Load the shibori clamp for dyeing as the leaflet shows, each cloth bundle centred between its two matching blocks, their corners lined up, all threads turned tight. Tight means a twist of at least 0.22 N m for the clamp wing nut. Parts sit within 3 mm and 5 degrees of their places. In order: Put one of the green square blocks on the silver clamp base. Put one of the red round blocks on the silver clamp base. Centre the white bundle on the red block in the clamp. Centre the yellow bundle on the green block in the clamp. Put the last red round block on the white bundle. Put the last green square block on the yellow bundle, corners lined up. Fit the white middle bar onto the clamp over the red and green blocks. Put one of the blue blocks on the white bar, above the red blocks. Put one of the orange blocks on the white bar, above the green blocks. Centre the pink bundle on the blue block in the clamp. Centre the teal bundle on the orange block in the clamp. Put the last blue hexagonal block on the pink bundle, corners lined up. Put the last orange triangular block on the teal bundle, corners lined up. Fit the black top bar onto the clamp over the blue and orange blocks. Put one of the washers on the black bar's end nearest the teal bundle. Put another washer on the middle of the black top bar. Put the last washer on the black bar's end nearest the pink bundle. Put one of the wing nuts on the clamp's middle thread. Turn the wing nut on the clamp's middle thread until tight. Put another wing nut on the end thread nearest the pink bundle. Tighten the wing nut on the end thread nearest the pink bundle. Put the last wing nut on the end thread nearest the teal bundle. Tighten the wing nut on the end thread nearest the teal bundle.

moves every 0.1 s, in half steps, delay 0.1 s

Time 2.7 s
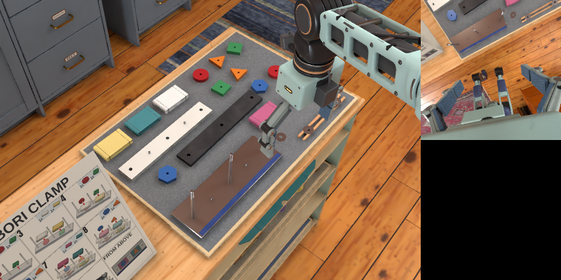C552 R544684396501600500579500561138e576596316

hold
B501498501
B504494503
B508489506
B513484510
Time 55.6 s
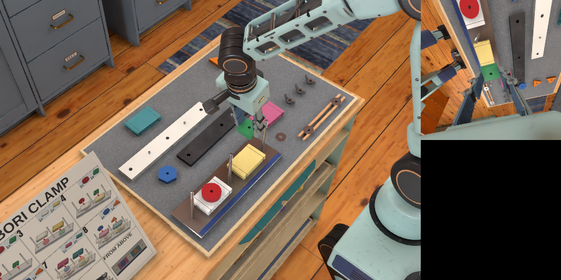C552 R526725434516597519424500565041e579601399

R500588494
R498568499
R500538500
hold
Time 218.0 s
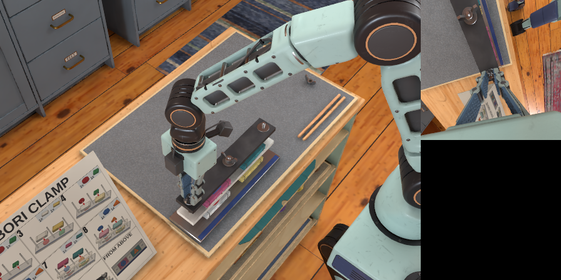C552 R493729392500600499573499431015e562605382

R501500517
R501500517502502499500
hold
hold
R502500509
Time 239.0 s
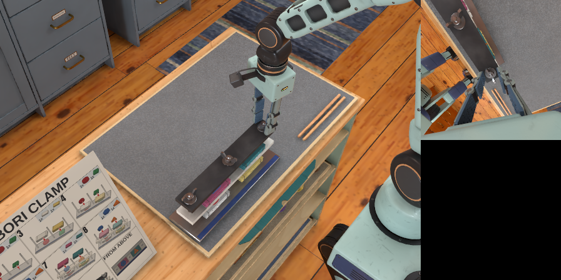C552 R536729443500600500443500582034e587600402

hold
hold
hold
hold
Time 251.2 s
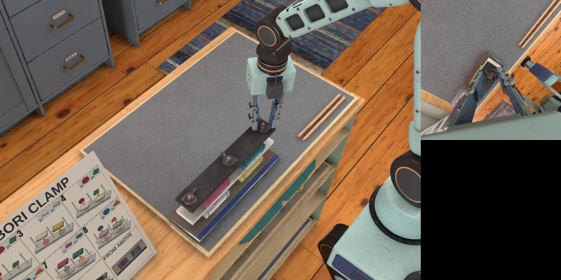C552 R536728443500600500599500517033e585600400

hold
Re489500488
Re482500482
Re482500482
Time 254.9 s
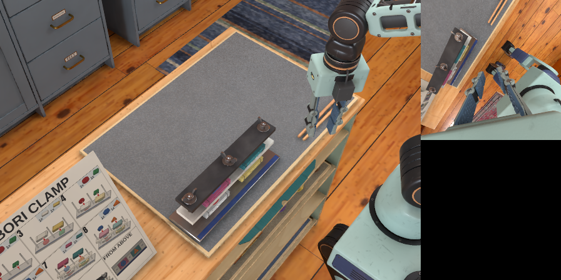C552 R562701417500600500599500517033e632599374

hold
hold
hold
hold
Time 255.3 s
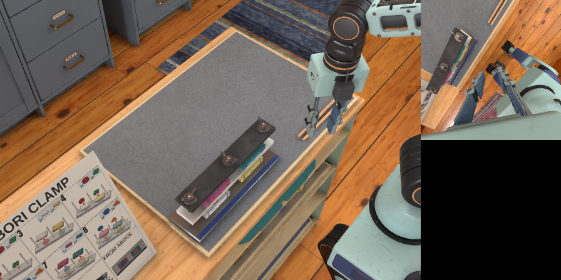C552 R562701417500600500599500517033e632599374

done
